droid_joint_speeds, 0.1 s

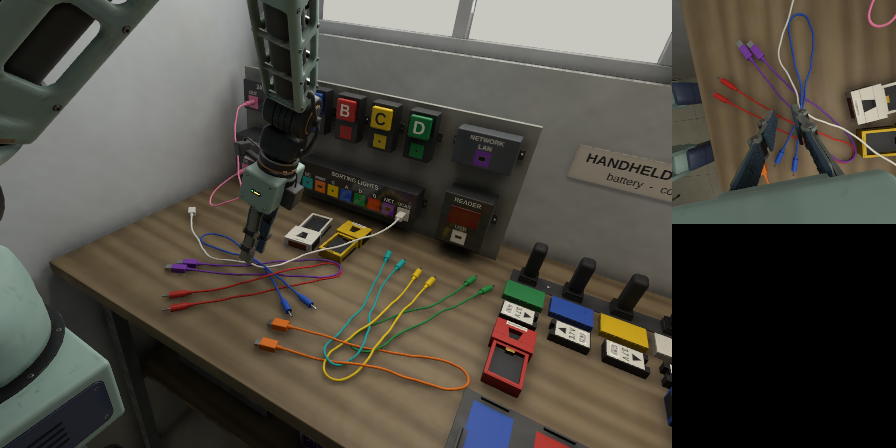R joints 44 40 46 119 -20 36 -86, 439 31 880, -3 27 -96, 99 14 1, 27. Torso joints 364. Base. Camera -11 -394 1307, 75 42 -52, 53 -84 8

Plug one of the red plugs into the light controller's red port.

[-0.09, -0.09, 0.26, 0.45, -0.32, 0.05, -0.52, 0.78, 0.000, 0.000, 0.000, 0.00]
